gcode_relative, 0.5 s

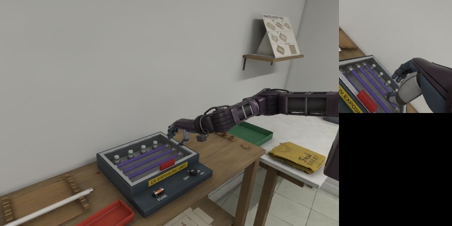R 544 171 199, 39 8 -92, 90 20 40, 31, tips 13 17 105, 18 61 105, 3 61 105, -10 62 102, -23 63 92. Base. Camera 40 663 591, 69 -62 -38, -66 -75 4

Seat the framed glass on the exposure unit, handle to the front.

M2
